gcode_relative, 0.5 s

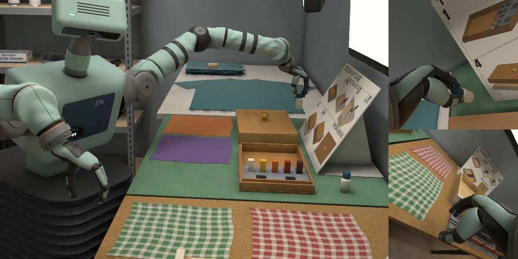R 485 -298 143, 0 0 -100, 96 30 0, 44, tips 13 11 104, 20 67 105, 5 68 105. L 433 789 137, 1 4 -100, -49 -87 -4, 14, tips 12 -26 105, 20 -53 106, 5 -52 105. Base. Camera 1157 -868 553, -56 77 -30, 81 59 1

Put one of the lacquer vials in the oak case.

T1 G91 G1 X-0.5 Y-1.2 Z-0.2 A0.0 B0.0 C0.0 S44.0
T2 G91 G1 X-18.9 Y-107.8 Z2.6 A1.9 B-1.4 C-7.4 S0.0
T2 M100 (thumb) 0.0 -2.0 -1.0
T2 M100 (index) 0.1 1.3 -1.1
T2 M100 (middle) 0.1 1.6 -0.6
